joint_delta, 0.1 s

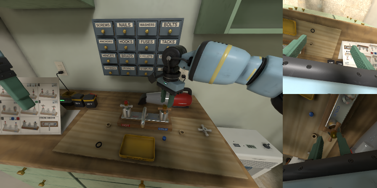R joints 133 14 -97 72 -72 93 -71, 560 -62 178, 0 0 -100, 79 62 0, 34. L joints 23 122 36 116 135 -102 42, 321 345 323, 0 0 -100, 0 100 0, 110. Torso joints 432. Base. Head 7 32. Camera 189 11 453, 84 10 -54, 12 -99 0

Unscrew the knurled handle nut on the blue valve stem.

R492488489473495490569500 L501500500500501500500500 B500500500
